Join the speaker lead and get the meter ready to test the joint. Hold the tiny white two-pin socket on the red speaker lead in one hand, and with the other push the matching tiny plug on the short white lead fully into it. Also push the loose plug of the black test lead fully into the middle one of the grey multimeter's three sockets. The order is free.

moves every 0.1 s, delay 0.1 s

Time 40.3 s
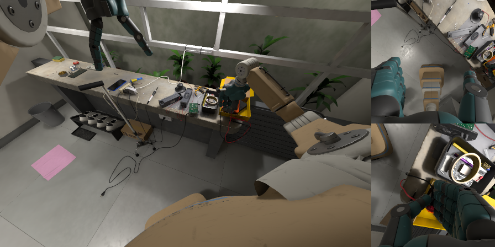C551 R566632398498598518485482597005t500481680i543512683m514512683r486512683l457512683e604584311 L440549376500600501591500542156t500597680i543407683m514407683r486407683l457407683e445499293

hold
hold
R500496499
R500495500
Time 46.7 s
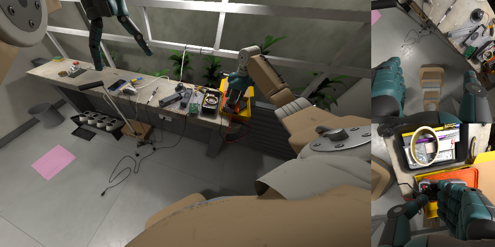C551 R574625406503600509546491588022t500474680i543522683m514522683r486522683l457522683e597578322 L440549376500600501591500542156t500597680i543407683m514407683r486407683l457407683e445499293

hold
hold
hold
hold
R498497496501497500500t500501500
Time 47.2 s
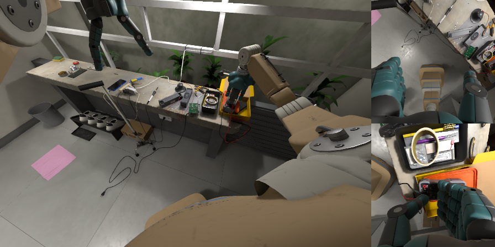C551 R574625406503600508546491588022t500474680i543522683m514522683r486522683l457522683e597578322 L440549376500600501591500542156t500597680i543407683m514407683r486407683l457407683e445499293

R496497494502493500500t500503499i500499500m500499500r500499500l500499500
R495498491503489499500t500502500i500498500m500498500r500498500l500498500
R493499489503487499500i500499500m500499500r500499500l500499500
R492500488503486500500t500504499i500498500m500498500r500498500l500498500
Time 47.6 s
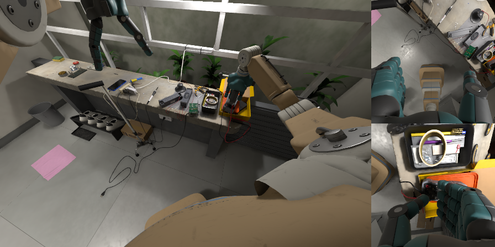C551 R572625404503599512535488593020t500476680i543521683m514521683r486521683l457521683e599579320 L440549376500600501591500542156t500597680i543407683m514407683r486407683l457407683e445499293

R492500489503485500500t500501500i500499500m500499500r500499500l500499500
R493500489503485499500t500503500i500498500m500498500r500498500l500498500
R493500490503485499500t500500501i500499500m500499500r500499500l500499500
R494500491502488500500
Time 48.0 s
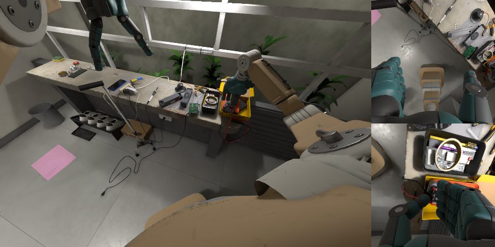C551 R569625400501598517514483598016t500478680i543520683m514520683r486520683l457520683e604581315 L440549376500600501591500542156t500597680i543407683m514407683r486407683l457407683e445499293

R496500493502492500500t500499500
R498499496501496500500
hold
hold
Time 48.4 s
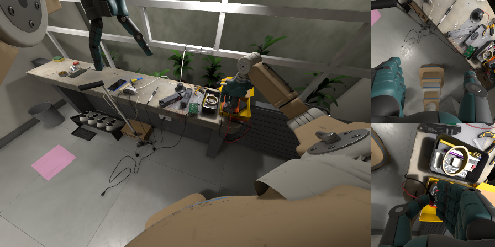C551 R567626398499598520503480598016t500477680i543519683m514519683r486519683l457519683e606581313 L440549376500600501591500542156t500597680i543407683m514407683r486407683l457407683e445499293

hold
R500500498
R500501498
R500503499
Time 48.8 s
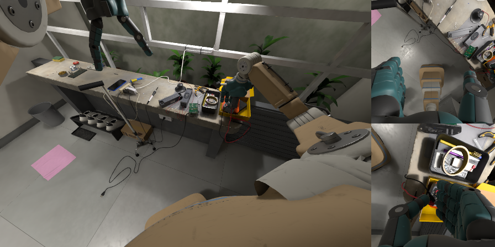C551 R567627398499598519503481598017t500477680i543519683m514519683r486519683l457519683e606581313 L440549376500600501591500542156t500597680i543407683m514407683r486407683l457407683e445499293

R501504499
R500504499
R500503499
R500502499
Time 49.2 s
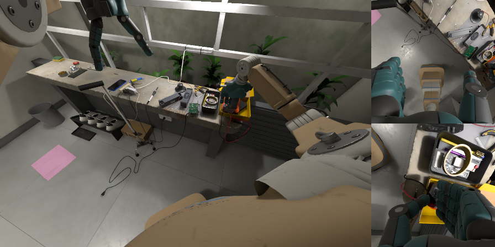C551 R567629398499598519503481598017t500477680i543519683m514519683r486519683l457519683e605583312 L440549377500600501591500542156t500597680i543407683m514407683r486407683l457407683e445499293

R500503499
R500503499
R500503498
R500502498
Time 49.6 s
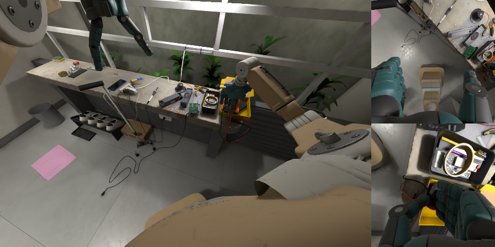C551 R568631398499598519503481598017t500477680i543519683m514519683r486519683l457519683e605584312 L440549377500600501591500542156t500597680i543407683m514407683r486407683l457407683e445499293

R500501499
hold
hold
hold
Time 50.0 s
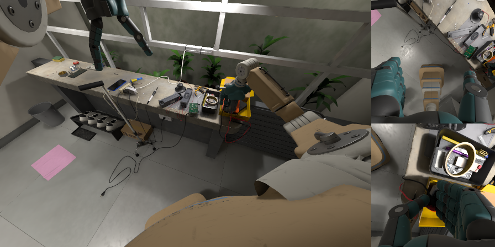C551 R568632399499598519503481598017t500477680i543519683m514519683r486519683l457519683e604585311 L440549377500600501591500542156t500597680i543407683m514407683r486407683l457407683e445499293

hold
hold
Rt500503500i500497500m500497500r500497500l500497500
R500498499t500505500i500495500m500495500r500495500l500495500
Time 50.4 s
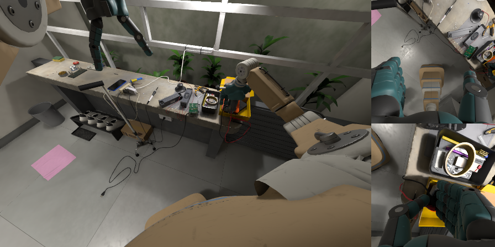C551 R568632399499598519503481598016t500477680i543519683m514519683r486519683l457519683e604585311 L440549377500600501591500542156t500597680i543407683m514407683r486407683l457407683e445499293

R500498500
R500497500t500505500i500495500m500495500r500495500l500495500
Rt500499500i500495500m500495500r500495500l500495500
Ri500495500m500495500r500501500l500495500
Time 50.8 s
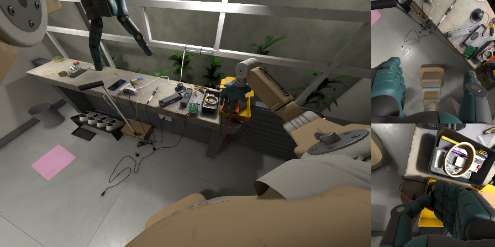C551 R568632399499598519503481598007t500481680i543514684m514514684r486514684l457514684e604585312 L440549377500600501591500542156t500597680i543407683m514407683r486407683l457407683e445499293

Ri500495500m500495500l500495500
Rt500502500i500499500m500499500r500500499l500499500
Rt500506498i500499499m500499499r500499499l500499499
Rt500509497i500498499m500498499r500498499l500498499
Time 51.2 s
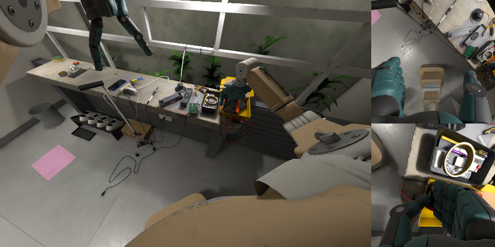C551 R568632399499598519503481598007t500479681i543511684m514511684r486511684l457511684e604584312 L440549377500600501591500542156t500597680i543407683m514407683r486407683l457407683e445499293

Rt500509497i500497499m500497499l500497499
hold
Rr500497499
hold
hold
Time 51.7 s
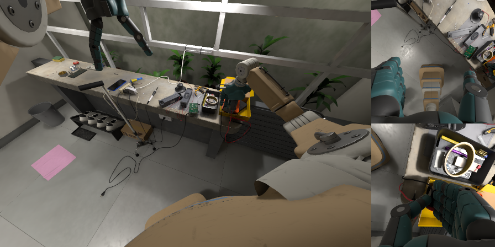C551 R568632399499598519503481598004t500481680i543511683m514511683r486511683l457511683e604584312 L440549377500600501591500542156t500597680i543407683m514407683r486407683l457407683e445499293

R500496499
R500495499
R499494500
R499494501500502501500
R499496502500504502500
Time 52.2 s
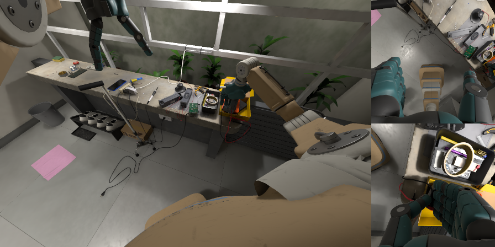C551 R568631399499598519503481598004t500481680i543511683m514511683r486511683l457511683e604584312 L440549376500600501591500542156t500597680i543407683m514407683r486407683l457407683e445499293

R499498504501504502500
R499498504501504501500
R499498503501505501500
R499498502501504501500
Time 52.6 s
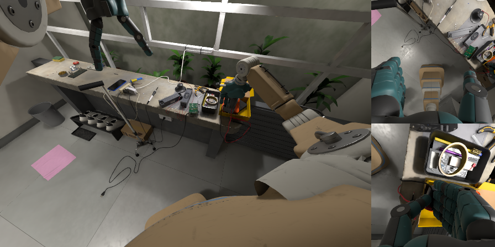C551 R567631401498598520509481598004t500481680i543511683m514511683r486511683l457511683e603584313 L440549377500600501591500542156t500597680i543407683m514407683r486407683l457407683e445499293

R499498501500502501500
hold
hold
hold
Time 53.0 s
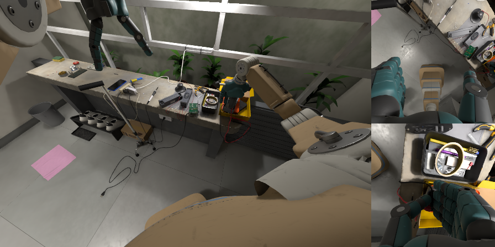C551 R567631402497598520513481597004t500481680i543511683m514511683r486511683l457511683e603584314 L440549377500600501591500542156t500597680i543407683m514407683r486407683l457407683e445499293

R500498499501499499500
R500498499501497499500
R499498498501495499500
R499498498501494498500
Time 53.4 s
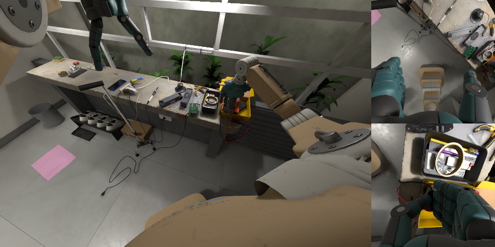C551 R567631402497598520511480597004t500481680i543511683m514511683r486511683l457511683e603584314 L440549377500600501591500542156t500597680i543407683m514407683r486407683l457407683e445499293

R499497498502494498500
R499497498502494498500
R500497498501495498500
R499498498500496498500
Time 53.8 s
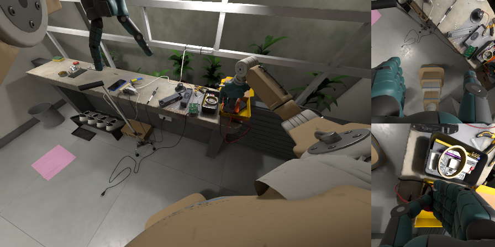C551 R567631402498597522502478597004t500481680i543511683m514511683r486511683l457511683e603584313 L440550376500600501591500542156t500597680i543407683m514407683r486407683l457407683e445499293

hold
hold
hold
R500498498
R501498498
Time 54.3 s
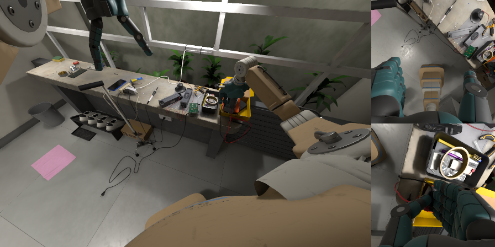C551 R566631402499598522498478598004t500481680i543511683m514511683r486511683l457511683e602585313 L440549376500600501591500542156t500597680i543407683m514407683r486407683l457407683e445499293

hold
R500498498t500505498i500498499r500498499l500498499
Rt500502500i500499500m500499500r500499500l500499500
Rt500499500i500501500m500501500r500501500l500501500
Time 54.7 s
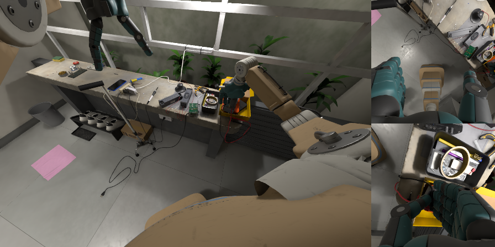C551 R567631402499598522498478598004t500481680i543511683m514511683r486511683l457511683e603585313 L440549377500600501591500542156t500597680i543407683m514407683r486407683l457407683e445499293

Rt500499500i500502500m500502500r500502500l500502500
Rt500498500i500502500m500502500r500502500l500502500
Ri500502500m500502500r500502500l500502500
Rt500498500r500502500
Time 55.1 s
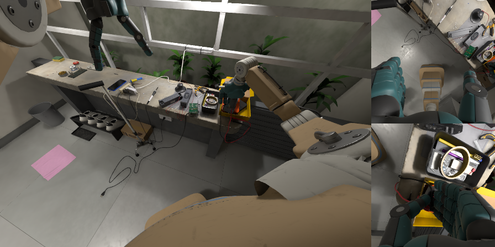C551 R567631402499598522498478598008t500479681i543513684m514513684r486513684l457513684e603585313 L440549376500600501591500542156t500597680i543407683m514407683r486407683l457407683e445499293

hold
hold
R500498498i500503500m500503500r500503500l500503500
Rt500501500
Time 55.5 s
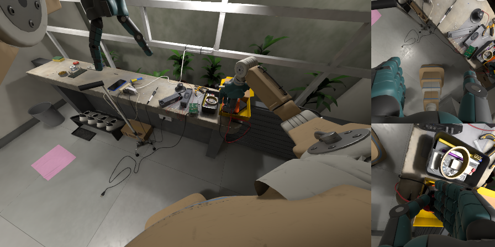C551 R567631402499598522498478598011t500478681i543514684m514514684r486514684l457514684e603585313 L440549376500600501591500542156t500597680i543407683m514407683r486407683l457407683e445499293

Rt500502500
hold
hold
hold
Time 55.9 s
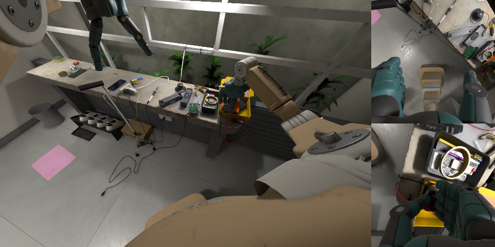C551 R567631402499598522498478598012t500479681i543517684m514517684r486517684l457517684e603585313 L440549377500600501591500542156t500597680i543407683m514407683r486407683l457407683e445499293

hold
hold
hold
R500497497
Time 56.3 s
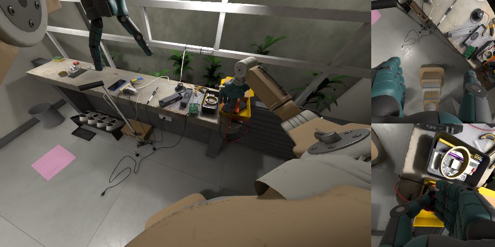C551 R567631402499598522498478598012t500480681i543517684m514517684r486517684l457517684e603585313 L440549377500600501591500542156t500597680i543407683m514407683r486407683l457407683e445499293

hold
R500498496
R499498496
R500497496
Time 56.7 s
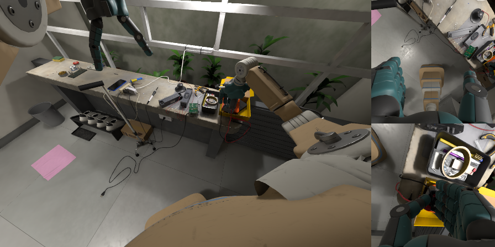C551 R567631401499598522498478598012t500480681i543517684m514517684r486517684l457517684e603585312 L440549376500600501591500542156t500597680i543407683m514407683r486407683l457407683e445499293

R500497497
hold
R500498498
hold
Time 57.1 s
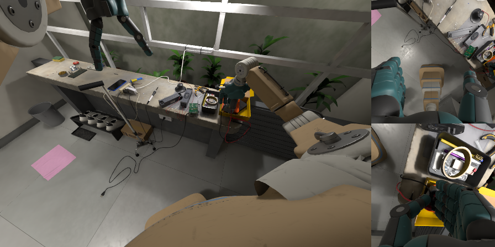C551 R567631400499598522498478597012t500480681i543517684m514517684r486517684l457517684e604585312 L440549377500600501591500542156t500597680i543407683m514407683r486407683l457407683e445499293

hold
hold
R500497498
hold
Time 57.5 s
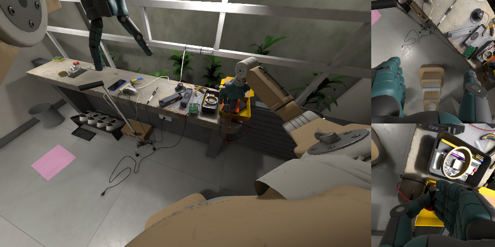C551 R567631400499598522498478598012t500480681i543517684m514517684r486517684l457517684e604585312 L440549377500600501591500542156t500597680i543407683m514407683r486407683l457407683e445499293

R500496498
R500495498
R499494497
R499493497
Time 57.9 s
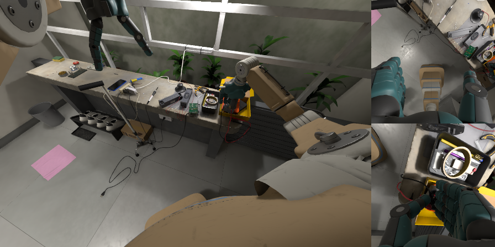C551 R567630400499598522498478598012t500480681i543517684m514517684r486517684l457517684e604584312 L440549377500600501591500542156t500597680i543407683m514407683r486407683l457407683e445499293

R500492497
R500490498t500498500i500502500m500502500r500502500l500502500
R501489499500503501500t500494500i500506500m500506500r500506500l500506500
R503490501499506501500
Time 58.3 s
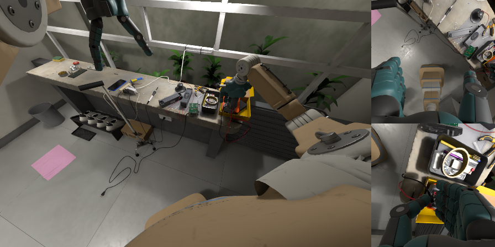C551 R567627399499598522498478597013t500479681i543518684m514518684r486518684l457518684e605583312 L440549376500600501591500542156t500597680i543407683m514407683r486407683l457407683e445499293

R506492504497511501500t500496500
R508494506496515501500
R509496507496517501500
R510496507496517501500
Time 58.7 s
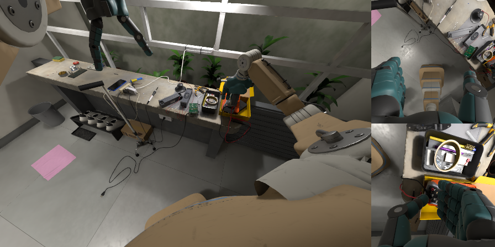C551 R570625402501598517517483597023t500475681i543523684m514523684r486523684l457523684e604581315 L440549377500600501591500542156t500597680i543407683m514407683r486407683l457407683e445499293

R510495507496517501500
R509495506496517501500
R507495504497514500500
R505496503499510500500
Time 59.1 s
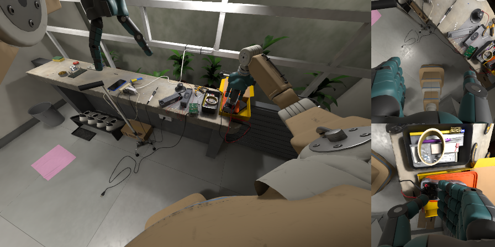C551 R574624405502599510541490591023t500474681i543523684m514523684r486523684l457523684e599578320 L440549377500600501591500542156t500597680i543407683m514407683r486407683l457407683e445499293

R503497501500505500500
R501497499500501500500
hold
hold
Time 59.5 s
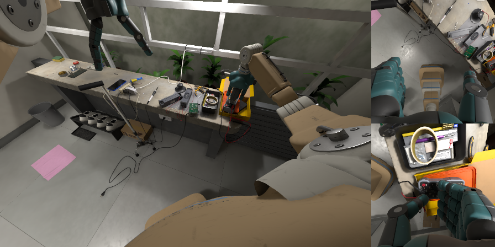C551 R575624406502600509547491588023t500474681i543523684m514523684r486523684l457523684e598577322 L440549376500600501591500542156t500597680i543407683m514407683r486407683l457407683e445499293

hold
R499500498
R497502498
R496503497
R495504497
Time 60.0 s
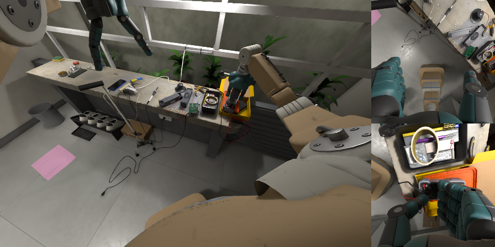C551 R574625406503600509546491588023t500474681i543523684m514523684r486523684l457523684e598578322 L440549376500600501591500542156t500597680i543407683m514407683r486407683l457407683e445499293

R497503498
R499502499
R500500499
R500500498
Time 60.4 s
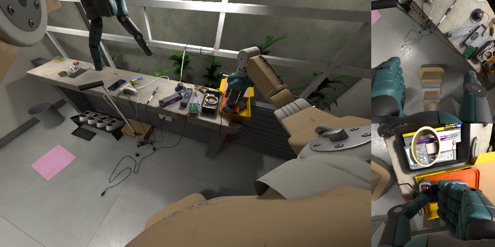C551 R570629406503600509547491588023t500474681i543523684m514523684r486523684l457523684e593581321 L437551378500600501591500542156t500597680i543407683m514407683r486407683l457407683e441500294

hold
hold
hold
R500499499
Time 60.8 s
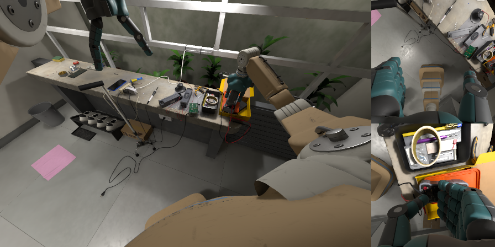C551 R573627406503600509546491588023t500474681i543523684m514523684r486523684l457523684e597579322 L440549377500600501591500542156t500597680i543407683m514407683r486407683l457407683e445499293

R501499500
R501500500
R501501499
hold
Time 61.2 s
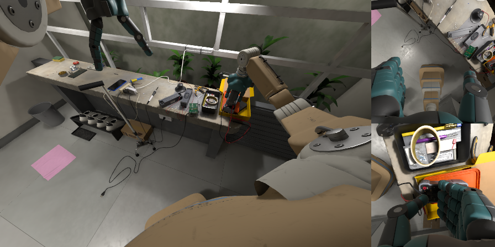C551 R574628406502600508546492588023t500474681i543523684m514523684r486523684l457523684e597579322 L440549377500600501591500542156t500597680i543407683m514407683r486407683l457407683e445499293

Rt500500499
hold
R500500499
hold
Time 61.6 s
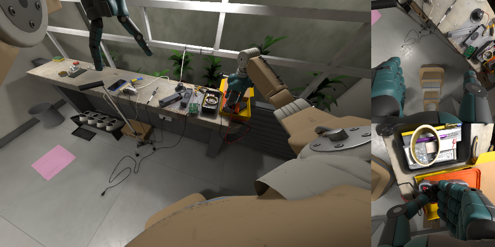C551 R574628406502600508546492588024t500474680i543523684m514523684r486523684l457523684e597579322 L440550377500600501591500542156t500597680i543407683m514407683r486407683l457407683e445499293

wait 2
R500498498
R500496498t500501501
R500494498
R499493497
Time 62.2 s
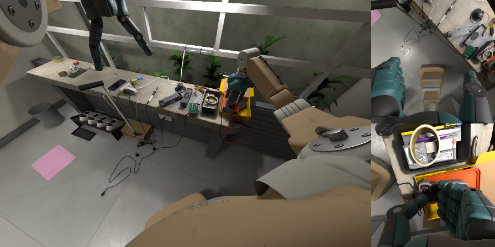C551 R574628406503600508546491588024t500474680i543523684m514523684r486523684l457523684e597579322 L440549376500600501591500542156t500597680i543407683m514407683r486407683l457407683e445499293

R498493496
R498493495
R499494495
R499496495
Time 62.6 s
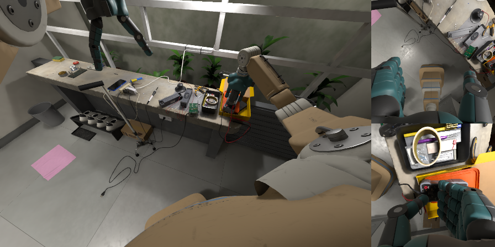C551 R573626405503600509546491588023t500474681i543523684m514523684r486523684l457523684e598579321 L440549376500600501591500542156t500597680i543407683m514407683r486407683l457407683e445499293

R499497496
hold
hold
hold
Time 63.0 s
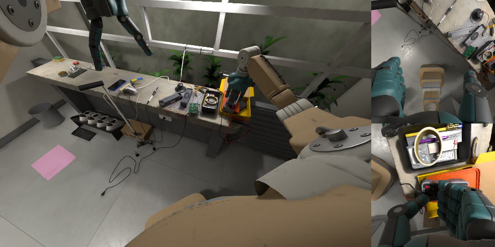C551 R573625404503600509546491588023t500474681i543523684m514523684r486523684l457523684e598579321 L440549376500600501591500542156t500597680i543407683m514407683r486407683l457407683e445499293

hold
R500499498
hold
R500501499
R500501499
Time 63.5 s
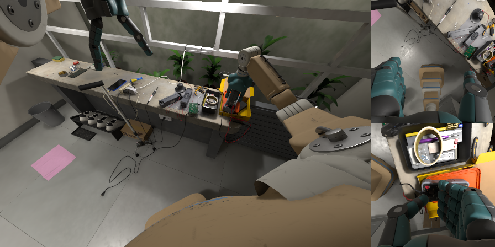C551 R573626404503600509546491588023t500474681i543523684m514523684r486523684l457523684e598579321 L440549376500600501591500542156t500597680i543407683m514407683r486407683l457407683e445499293

R500501499
R500501499
R500500499
R501499500
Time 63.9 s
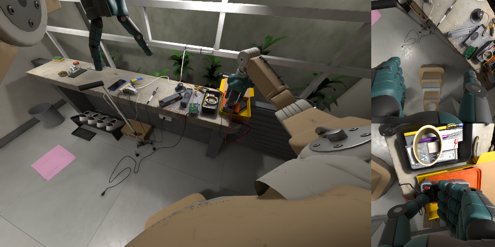C551 R573627405503600509546491588023t500474681i543523684m514523684r486523684l457523684e598580321 L440549376500600501591500542156t500597680i543407683m514407683r486407683l457407683e445499293

hold
R500498500
R500498500
R500498500
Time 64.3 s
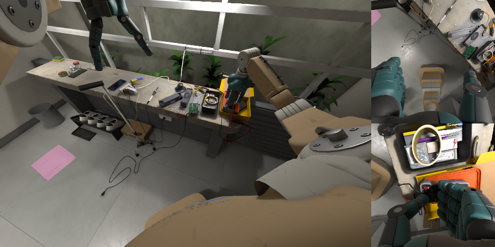C551 R574627405503600508546491588023t500474681i543523684m514523684r486523684l457523684e597579321 L440549377500600501591500542156t500597680i543407683m514407683r486407683l457407683e445499293

Rt500499500
hold
Rt500499499
Rt500500499
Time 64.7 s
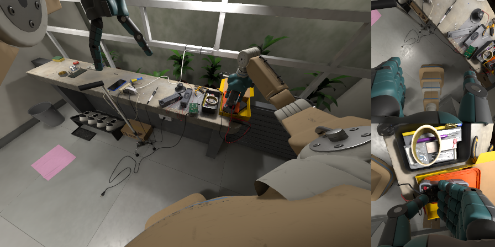C551 R574627406503600508546491588024t500474681i543523684m514523684r486523684l457523684e597579321 L440549377500600501591500542156t500597680i543407683m514407683r486407683l457407683e445499293

hold
hold
hold
hold
